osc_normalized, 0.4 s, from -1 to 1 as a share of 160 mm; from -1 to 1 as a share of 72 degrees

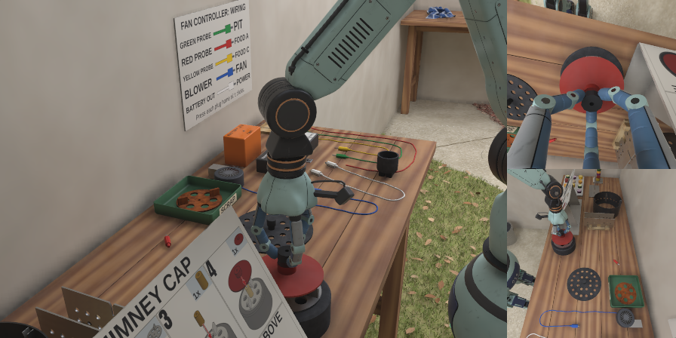R 316 218 136, 1 0 -100, 27 96 0, 24, tips 0 -20 146, 18 9 146, -17 10 146. Base. Camera 12 854 618, 45 -79 -42, -88 -48 -4

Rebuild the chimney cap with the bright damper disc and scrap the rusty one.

[-0.001, -0.002, -0.002, 0.005, -0.002, -0.660, 0.87, 0.000, -0.016, 0.012, 0.021, 0.010, 0.019, -0.020, 0.012, 0.019, 0.000, 0.000, 0.000]
